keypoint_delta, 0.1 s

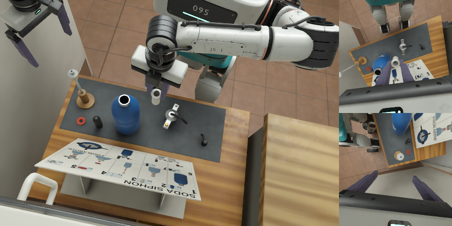R -283 655 466, 0 100 0, -55 0 -84, 128. L 28 681 343, 0 100 1, 92 0 -38, 31. Base. Camera 931, 9 92 38, 100 -10 0

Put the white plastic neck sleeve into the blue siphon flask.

R500500500 L462469496489500503507500495 B500500500
